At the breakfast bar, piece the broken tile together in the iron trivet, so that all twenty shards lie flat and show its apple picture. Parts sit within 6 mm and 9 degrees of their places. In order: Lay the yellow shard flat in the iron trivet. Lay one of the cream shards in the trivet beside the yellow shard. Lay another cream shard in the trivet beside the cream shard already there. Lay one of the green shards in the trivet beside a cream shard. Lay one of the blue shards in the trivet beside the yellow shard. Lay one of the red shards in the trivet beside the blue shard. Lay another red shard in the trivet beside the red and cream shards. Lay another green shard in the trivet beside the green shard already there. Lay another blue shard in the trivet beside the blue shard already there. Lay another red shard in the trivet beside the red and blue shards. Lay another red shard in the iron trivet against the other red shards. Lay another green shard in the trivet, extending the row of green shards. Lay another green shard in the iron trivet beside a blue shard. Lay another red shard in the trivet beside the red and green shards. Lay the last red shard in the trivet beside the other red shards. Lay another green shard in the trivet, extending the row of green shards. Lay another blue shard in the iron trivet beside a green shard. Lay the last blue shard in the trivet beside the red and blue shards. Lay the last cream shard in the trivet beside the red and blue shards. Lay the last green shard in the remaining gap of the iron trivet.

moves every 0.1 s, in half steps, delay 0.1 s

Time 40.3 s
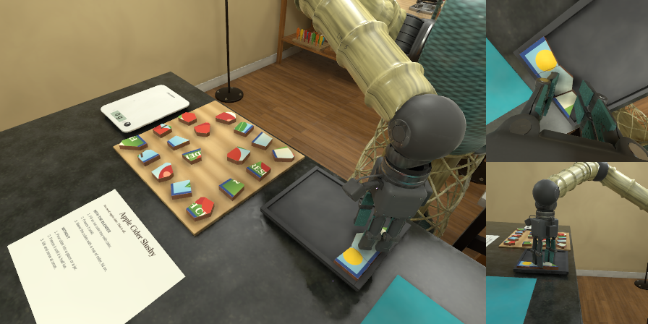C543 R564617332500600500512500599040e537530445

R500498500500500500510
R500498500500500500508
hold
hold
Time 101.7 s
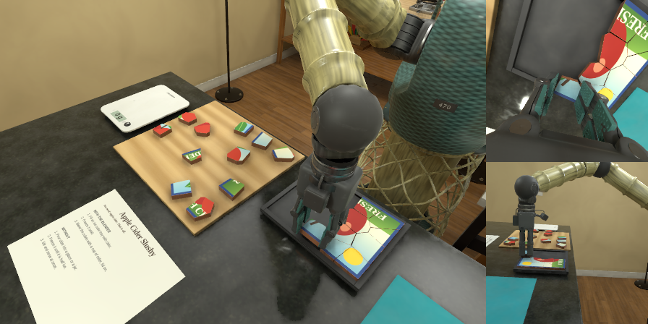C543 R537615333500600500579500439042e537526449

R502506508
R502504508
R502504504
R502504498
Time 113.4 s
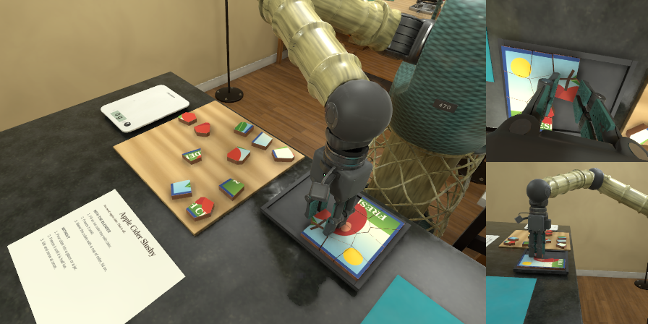C543 R544617341501600500444500583035e524542458

hold
R500500500500500500510
R500500500500500500508
hold
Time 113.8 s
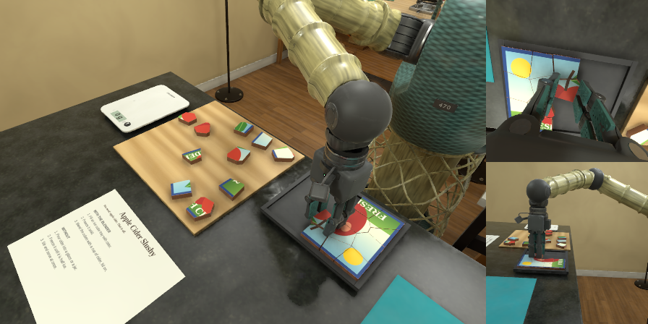C543 R544617341501600500444500583044e524542458

hold
hold
R502498500
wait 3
R494486506500500500512
R485472519
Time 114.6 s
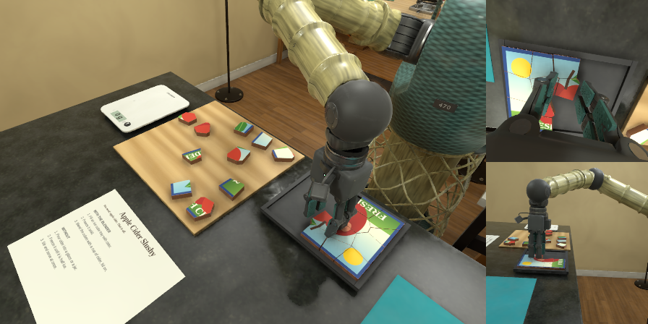C543 R544617341501600500444500583043e524541459

R460470548e479496555
R433480575e466504584
R418490590500498500500e462512598
R416494594e467514600
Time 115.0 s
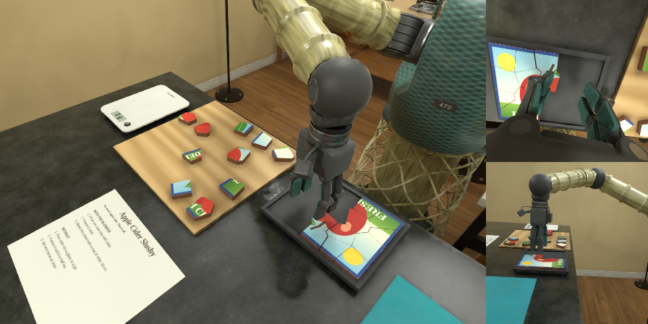C543 R534612353500600500444501583055e518542475

R420496592e473514599
R420496592e476514597
R418498592e480516595
R418500594e482522595
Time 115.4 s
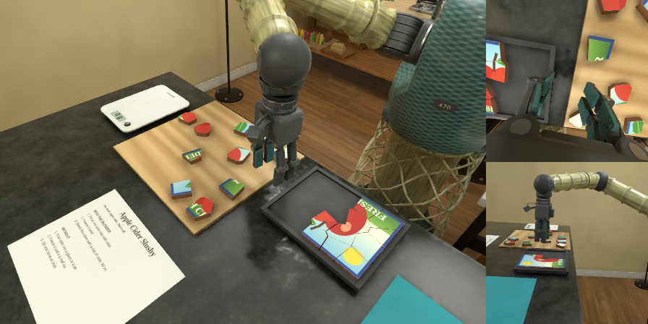C543 R516611374501600499443501582055e513545496

R418502594e486526593
R418500592e490526589
R418500592502498502500e494528586
R418502592e496530582
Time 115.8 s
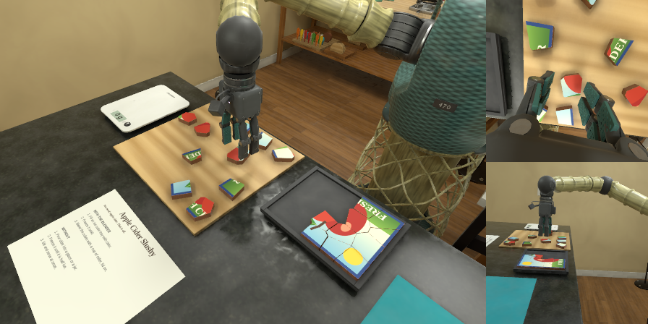C543 R499611395501600499443501582055e511551517

R420506592e500530580
R424508588e501530572
R441512567
R462512542
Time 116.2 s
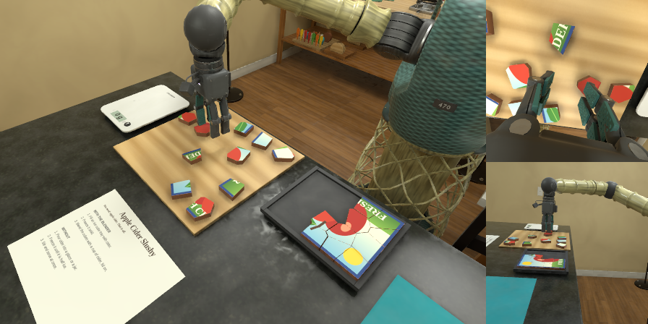C543 R482613414501600500442501582055e512558532

R483512519
R496508504
hold
hold
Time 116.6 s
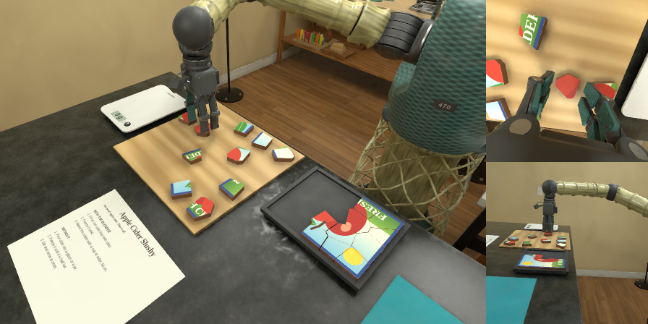C543 R479616418500600500442500582055e512559534

hold
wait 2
R504498498
hold
hold
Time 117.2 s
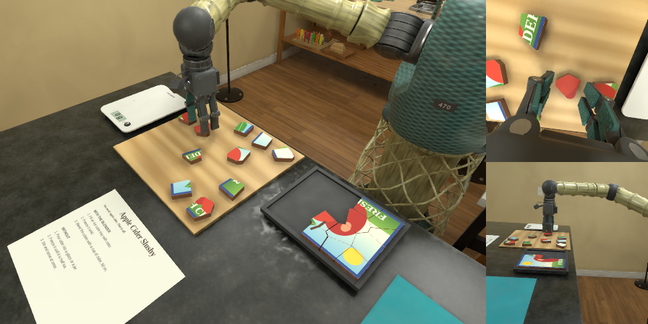C543 R479616418500600500442500582055e512559534

hold
R504508498
R504516498
R504518498
R502512498
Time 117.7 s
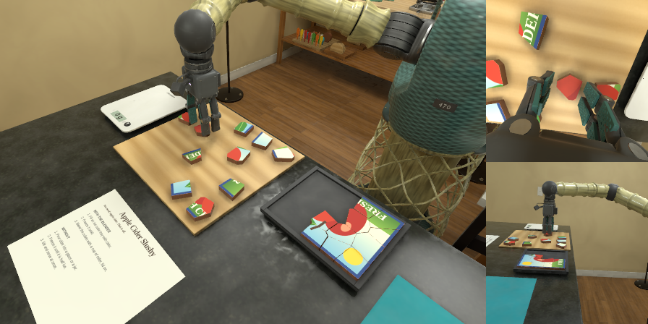C543 R479618418500600500442500582055e512559533

R502506500
R502502500
hold
hold
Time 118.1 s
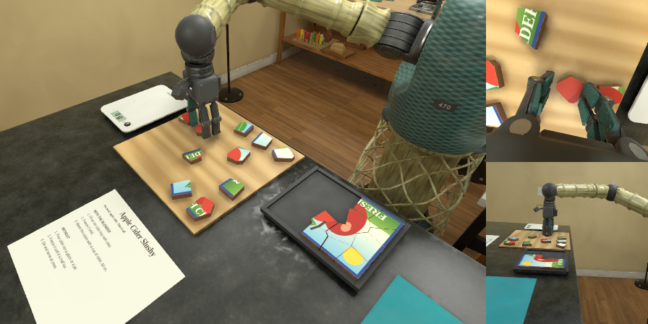C543 R480620418500600500442500582055e512560533

hold
R500498500500500500486
hold
hold
hold
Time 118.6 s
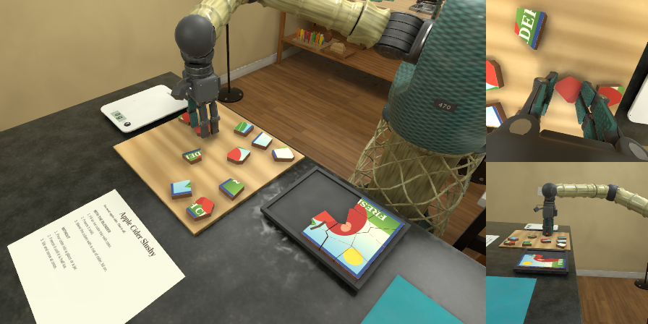C543 R479619418500600500442500582044e512560533

hold
R502500498500500500497
hold
R502500500500500500497
R502500500500500500497
R502500500500500500497
R502500500500500500497
R504492498500502500500
R508478494500506500500
R523468479498522500497
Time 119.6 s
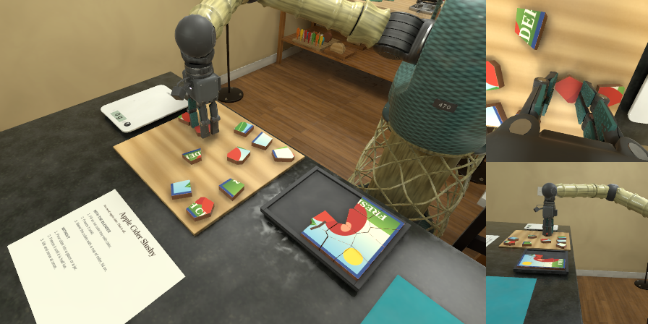C543 R480618417500600500444500583044e512559533

R548470456498546500497e501478468
R567478439500564500497e500472452
R573486431500572500497e501466444
R575490432500574500497e503466440
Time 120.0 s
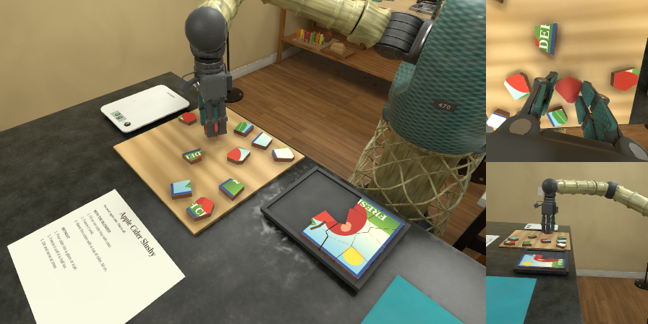C543 R492613405500600500484500599044e512553524

R573492435500572500497
R573492433500572498497
R573494433498574498500
R573496433498574500497e513464435
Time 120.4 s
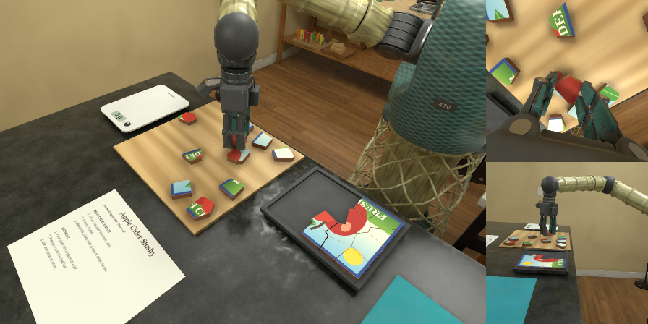C543 R507612391500600500538500593044e514544510

R573494435500572500500e515466431
R573496433500572498500e519466429
R571496433498574498497e525462429
R573496433498574500500e529460429
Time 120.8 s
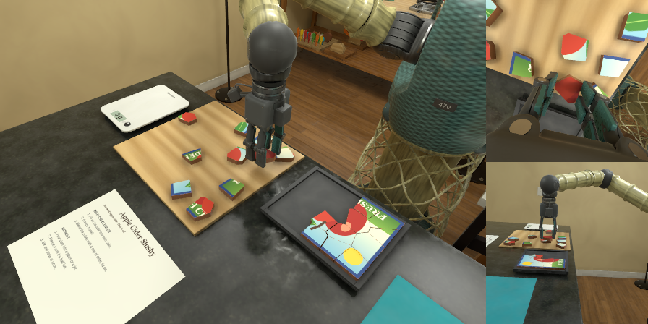C543 R520611378500600501576500565044e518536494

R573496435500572500500e531462427
R573500435500572500500e535464424
R571500433498572498500e539464426
R571500433498572498500e543464426
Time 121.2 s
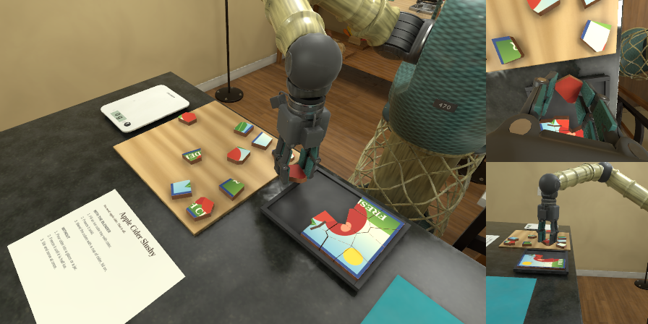C543 R535611363500600501599500516044e525528478

R571502435498574500497e547466424
R563508443500564500500e541474432
R546510458500546500500e532484450
R527512477498528500500
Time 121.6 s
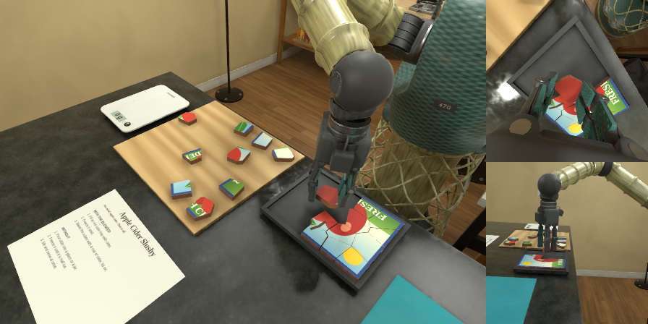C543 R549612349500600501595501467044e533522463

R510510492498512498500
R502504498
R500502500500500500500
hold
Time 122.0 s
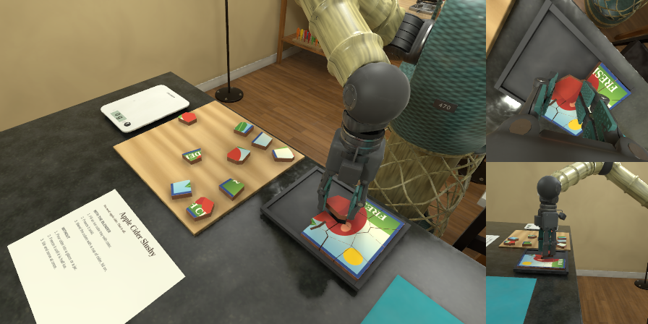C543 R551614347500600500591500459044e534522461

hold
hold
hold
hold
hold
